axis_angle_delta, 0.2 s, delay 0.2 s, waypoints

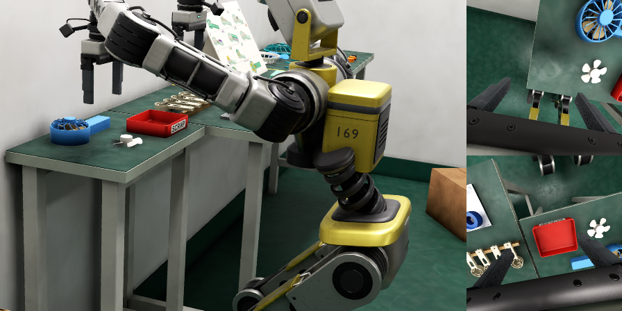R 422 -198 998, 0 0 -100, 0 100 0, 110. L 472 140 955, 0 0 -100, 0 -100 0, 110. Base. Camera -341 1518 1300, 33 -90 -29, -93 -36 6

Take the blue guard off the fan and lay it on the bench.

base: 1.2 0.0 -1.1
